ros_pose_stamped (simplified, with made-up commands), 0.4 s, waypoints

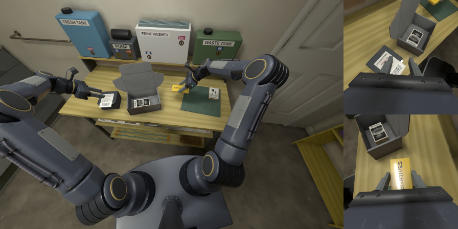R 593 -192 115, 23 59 -77, 93 -36 0, 59. L 584 297 173, 27 -62 -74, -90 -43 4, 44. Base. Camera 41 -14 674, 53 -11 -84, -21 -98 0
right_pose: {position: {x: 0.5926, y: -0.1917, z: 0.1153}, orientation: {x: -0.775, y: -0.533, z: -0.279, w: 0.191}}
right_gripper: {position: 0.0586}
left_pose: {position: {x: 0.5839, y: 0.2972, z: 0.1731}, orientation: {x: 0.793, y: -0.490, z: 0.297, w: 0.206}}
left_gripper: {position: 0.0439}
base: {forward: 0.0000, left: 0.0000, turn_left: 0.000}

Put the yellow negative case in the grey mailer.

right_pose: {position: {x: 0.5774, y: -0.0426, z: 0.1168}, orientation: {x: -0.719, y: -0.606, z: -0.259, w: 0.220}}
right_gripper: {position: 0.0528}
left_pose: {position: {x: 0.5840, y: 0.2975, z: 0.1730}, orientation: {x: 0.793, y: -0.490, z: 0.297, w: 0.206}}
base: {forward: 0.0000, left: -0.0002, turn_left: 0.000}
